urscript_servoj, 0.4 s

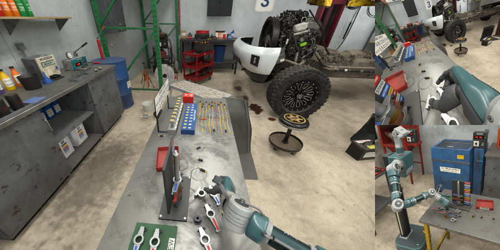R joints 30 45 -57 112 -4 -59 131, 580 -99 928, 52 55 -65, 73 -68 1, 26, tips 15 19 124, 15 75 125, 6 43 74, -10 40 66, -21 39 59. Torso joints 767. Base. Camera 142 -4 1509, 84 0 -55, 0 -100 0
servoj([0.5278, 0.7834, -1.0017, 1.9568, -0.0777, -1.0284, 2.2860])
rq_move(187)
set_thumb([0.015, 0.019, 0.124])
set_index([0.015, 0.075, 0.125])
set_middle([0.006, 0.043, 0.074])
set_ring([-0.010, 0.040, 0.066])
set_little([-0.021, 0.039, 0.059])
set_torso([0.767])
set_base([0.000, 0.000, 0.0000])

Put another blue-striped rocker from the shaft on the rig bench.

servoj([0.5891, 0.4985, -1.0404, 2.0259, -0.1999, -1.4843, 2.2946])
set_base([0.000, 0.000, 0.0001])
